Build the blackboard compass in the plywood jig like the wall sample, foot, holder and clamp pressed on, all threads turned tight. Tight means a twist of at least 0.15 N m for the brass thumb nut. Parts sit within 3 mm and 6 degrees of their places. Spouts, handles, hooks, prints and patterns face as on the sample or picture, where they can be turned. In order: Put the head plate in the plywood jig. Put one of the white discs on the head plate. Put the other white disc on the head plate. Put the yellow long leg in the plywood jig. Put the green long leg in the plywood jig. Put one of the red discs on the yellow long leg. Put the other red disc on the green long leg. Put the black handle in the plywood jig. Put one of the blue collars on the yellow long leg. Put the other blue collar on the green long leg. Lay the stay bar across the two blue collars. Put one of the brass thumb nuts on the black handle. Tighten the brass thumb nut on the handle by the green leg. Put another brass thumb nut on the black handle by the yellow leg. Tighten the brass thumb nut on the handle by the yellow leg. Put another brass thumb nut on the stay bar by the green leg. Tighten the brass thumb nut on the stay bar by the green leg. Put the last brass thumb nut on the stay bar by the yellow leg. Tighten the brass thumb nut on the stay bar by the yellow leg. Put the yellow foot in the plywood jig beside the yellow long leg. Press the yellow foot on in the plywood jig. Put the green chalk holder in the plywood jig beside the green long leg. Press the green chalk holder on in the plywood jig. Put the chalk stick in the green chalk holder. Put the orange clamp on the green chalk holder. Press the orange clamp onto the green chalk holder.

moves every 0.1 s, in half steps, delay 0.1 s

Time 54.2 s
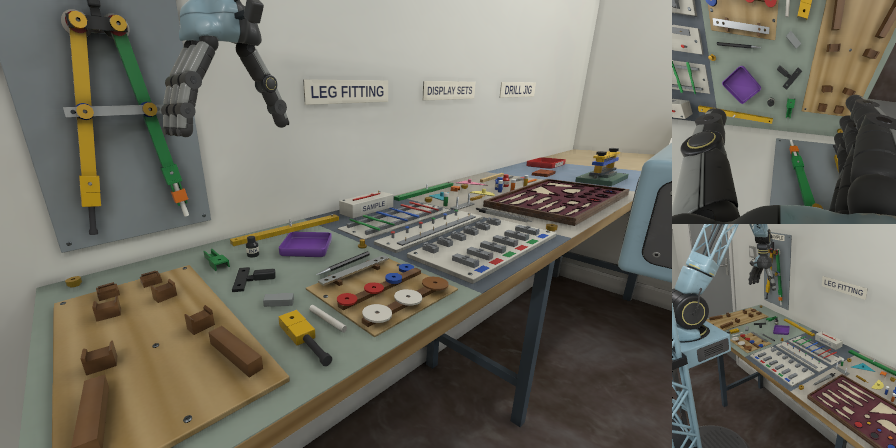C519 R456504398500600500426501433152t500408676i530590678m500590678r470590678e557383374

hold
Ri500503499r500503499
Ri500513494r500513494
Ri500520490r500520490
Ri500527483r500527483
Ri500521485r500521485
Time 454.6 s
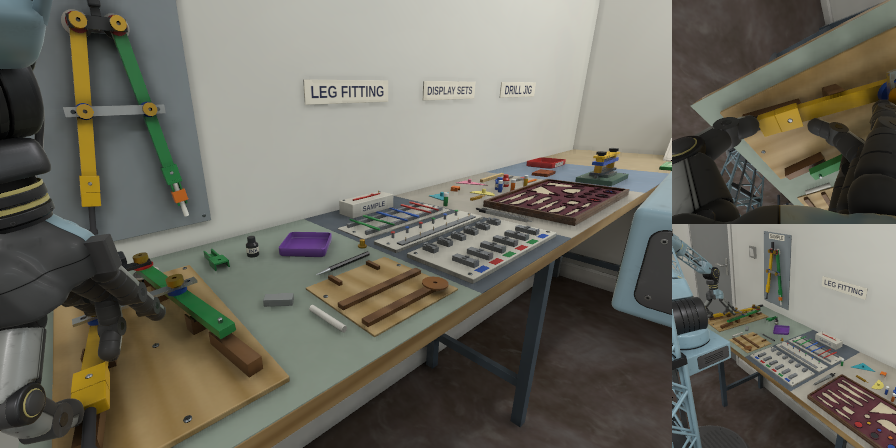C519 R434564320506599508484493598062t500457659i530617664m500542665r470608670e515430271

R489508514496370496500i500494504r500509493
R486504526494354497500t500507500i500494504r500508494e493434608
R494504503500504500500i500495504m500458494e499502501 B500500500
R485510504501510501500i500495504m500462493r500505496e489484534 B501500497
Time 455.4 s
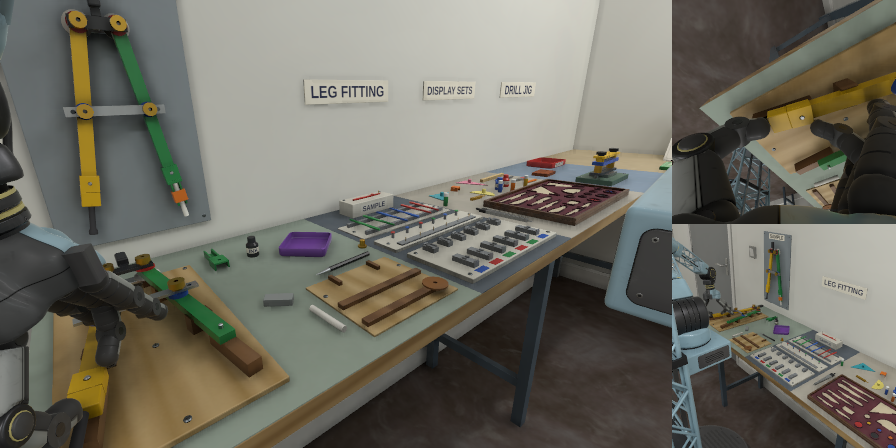C519 R435564316510599511483491598051t500470656i530612667m500544662r470614666e515431268

R494514489496548504500t500504500i500501499m500480495r500504497
R490516493497584506500i500501499m500478495
R490516499497602509500t500505499m500477494e487534485
R482514510499608510500e487534485
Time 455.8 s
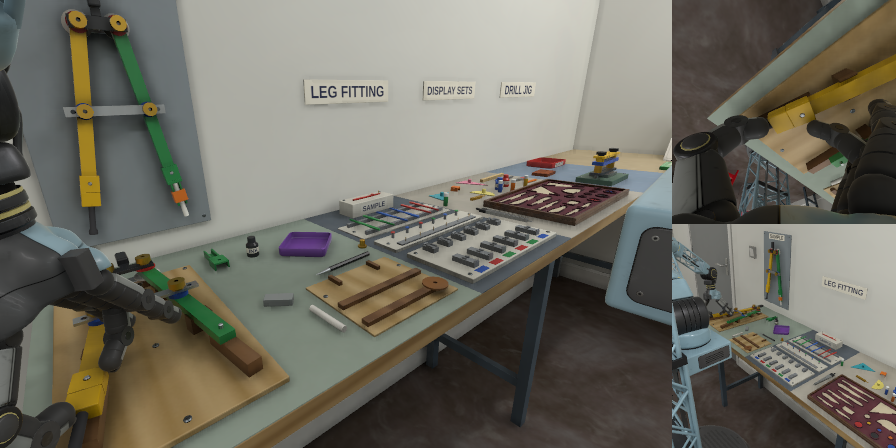C519 R436564315510599506513492599042t500470656i530613666m500535660r470616664e515432267

R487512513499608510500t500505499m500487497e490532485
R490508510497606509500i500499501m500489498e494526486
R489508506499604510500t500504499m500491498e498524482
R490506504499586507500t500504499m500491498r500499500e500520483
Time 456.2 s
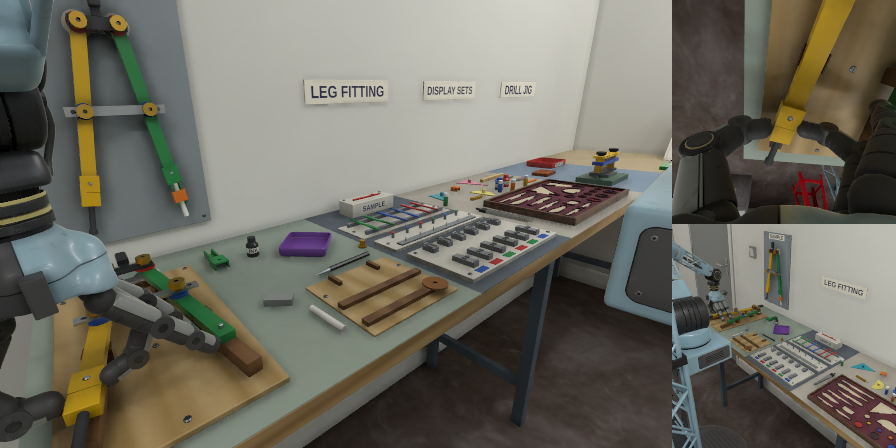C519 R433566318506600500578496563028t500474656i530613666m500526657r470618663e513438264

R494504500499548504500t500504499i500498501m500489497r500499501e500512489
Rt500504499i500498501m500488497r500499501
R496504496500502500500t500504499i500498502m500487497r500496503
R496504496t500504499m500486496r500498501
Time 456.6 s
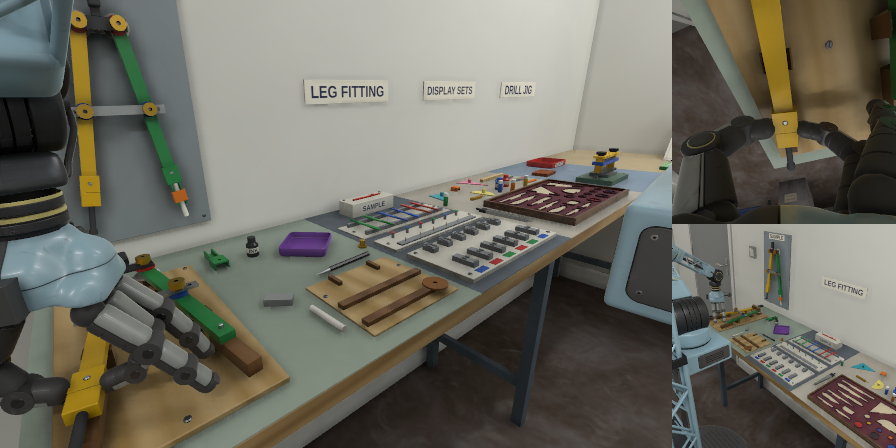C519 R432566319502600498596499529025t500477655i530611667m500525657r470617663e513440262

R500500500500500500500t500505498i500498502m500485495
Rr500498501
Rt500506497m500484494r500495504
Rt500509496m500483493r500494504
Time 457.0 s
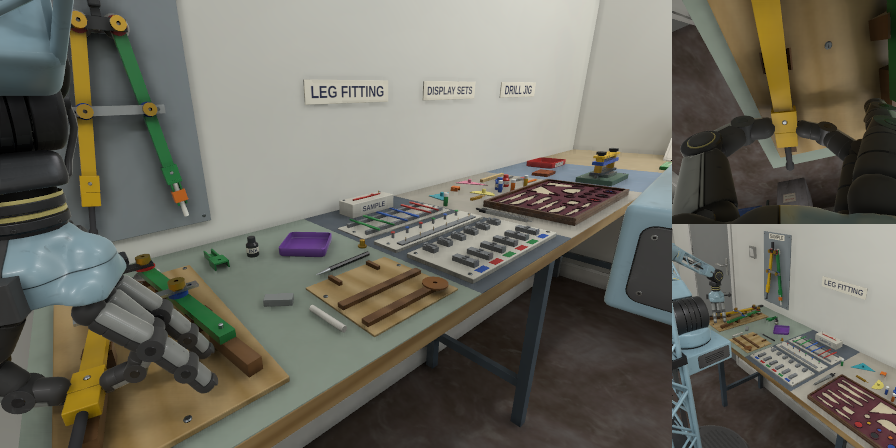C519 R432566319502600498595499530025t500477656i530609669m500524658r470614665e513440262

Rm500482493
Ri500499500m500483493r500499500
Rt500504498m500492497r500502499
Rt500499500i500501500m500499500
Rm500501500
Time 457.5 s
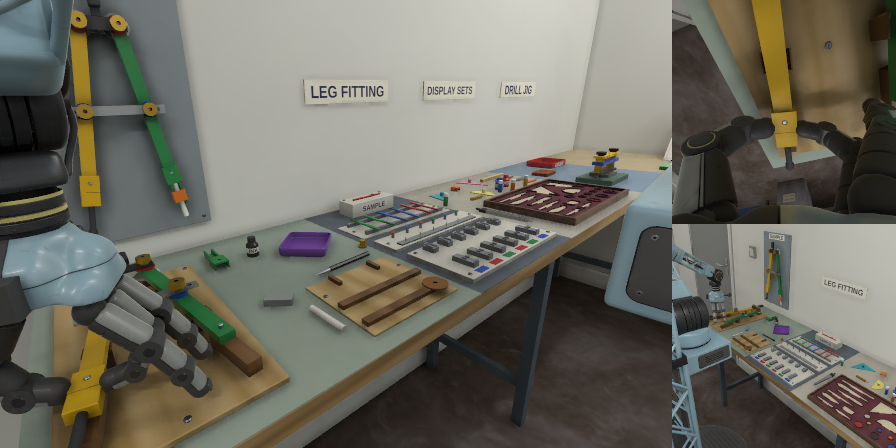C519 R432566319502600498595499530025t500477656i530607670m500524658r470609669e513440262

Rt500499500
Rt500499500m500501500
Rt500497500m500501500
Rt500496500m500502500
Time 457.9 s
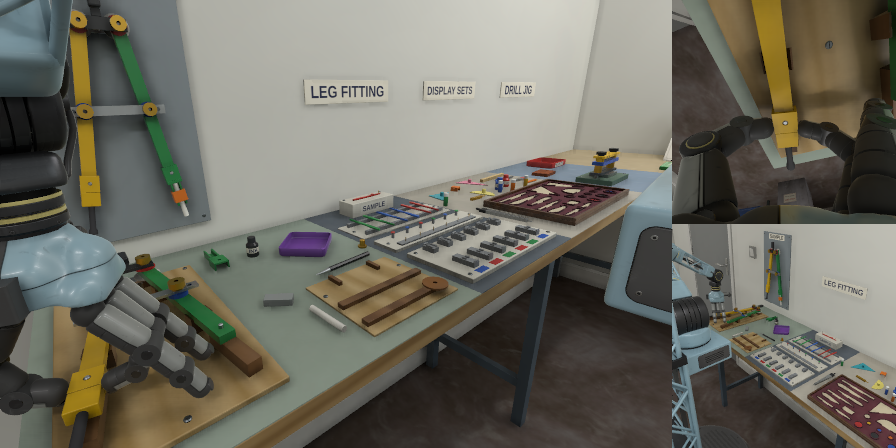C519 R432566319502600498596499529028t500475656i530609669m500527658r470610668e513440262

Rt500497500
hold
R500500500
Rt500498501i500503497r500503498
Rt500497501i500509493m500500501r500508494
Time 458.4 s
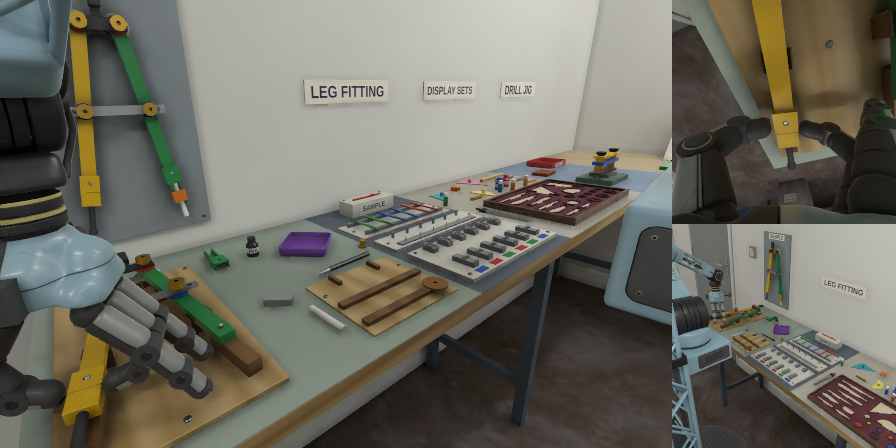C519 R432567319502600498596499529033t500472656i530609670m500528658r470610668e513440262

Ri500510492
Ri500511492
R500498503501506501500t500499501i500509493r500504496
R499496507501516501500i500507494r500505496
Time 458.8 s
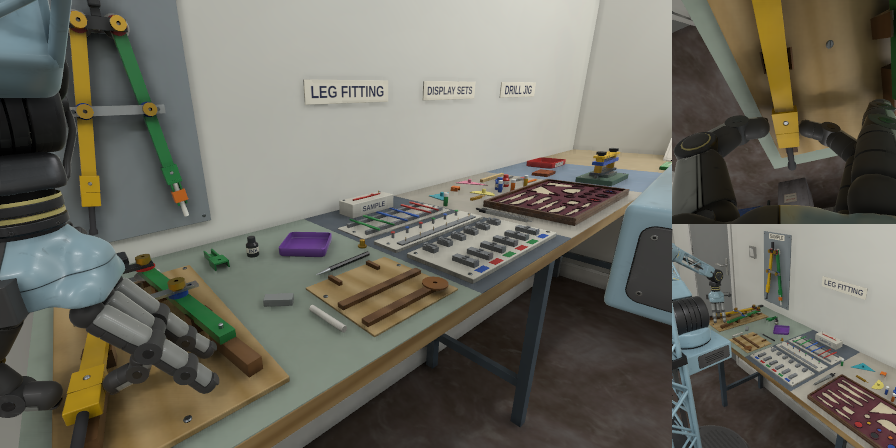C519 R432567319502600498596499529036t500470657i530614666m500529659r470618663e513440262

R499496507503522503500i500505496r500505496
R499496510503522503500i500505496m500500501r500504497
R500498506501516501500
Ri500504497
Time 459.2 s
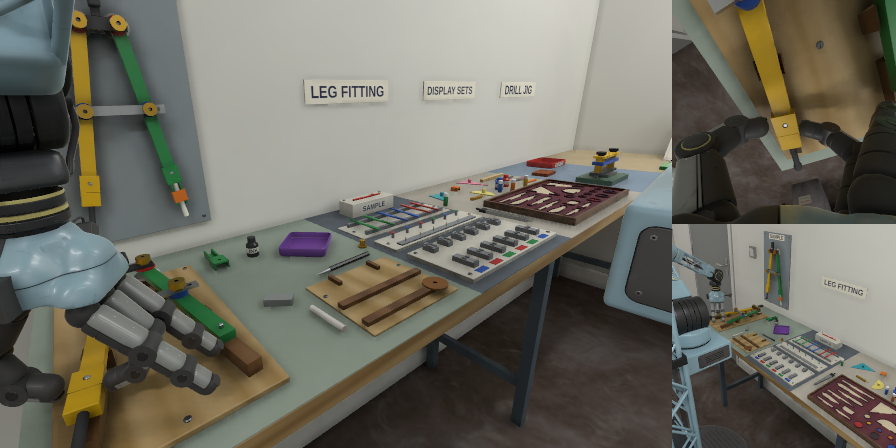C519 R432566320500600500599500515037t500469658i530622660m500529660r470624658e514441261

Rr500501499
Ri500501499
Rt500501500m500499500
Rt500504500m500496500
Rt500505500m500495500
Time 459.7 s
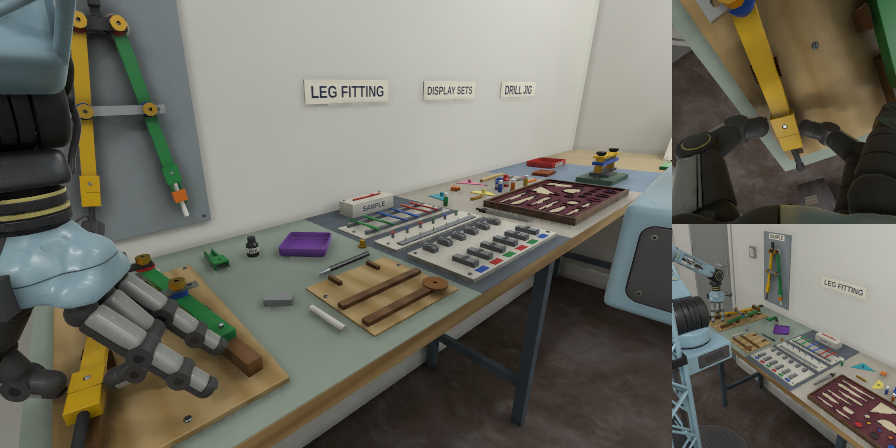C519 R432566321500600500599500513036t500469658i530623658m500529660r470623659e514441261

Rm500495500
Rt500503500m500501499
Rt500502498i500501499m500492496r500501499
Rt500509495i500498502m500480490r500498502
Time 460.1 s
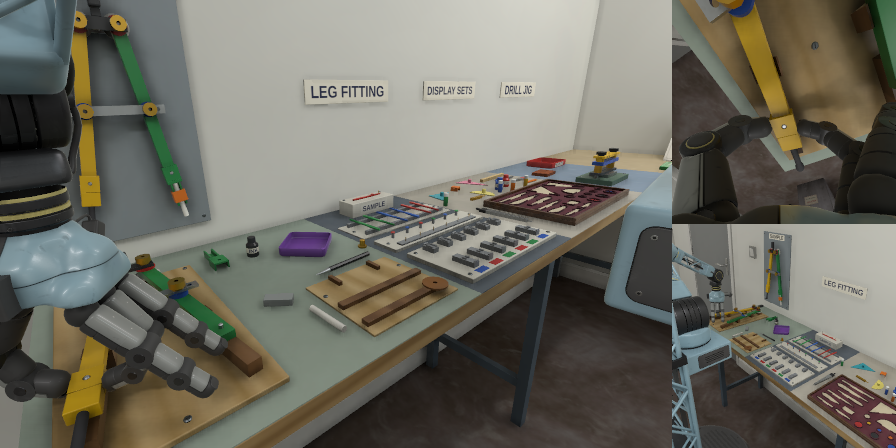C519 R432566321500600500599500513030t500473658i530623659m500526660r470623659e514441261

Rt500514492i500494505m500472485r500494505
Rt500515492i500491507m500471484r500491507
Rt500517491i500491507m500470483r500491507
Ri500494504r500494504
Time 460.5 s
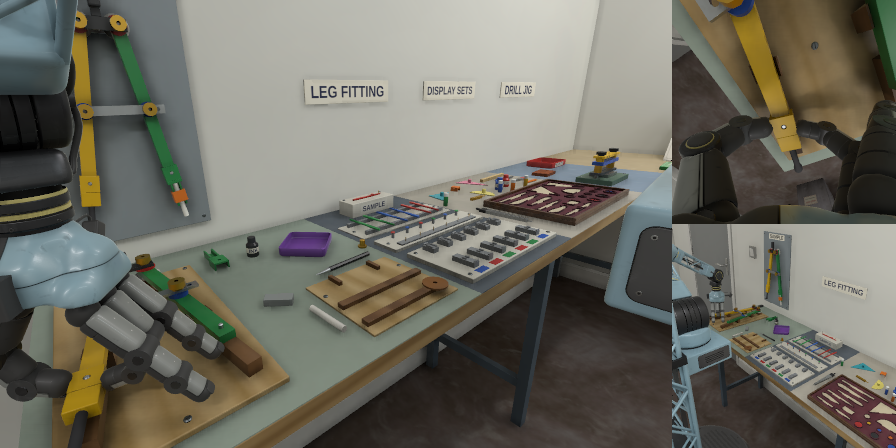C519 R432566321500600500599500514027t500474657i530615665m500524660r470615665e514441261

Rm500470482r500497502
Ri500498501
Ri500495503
hold
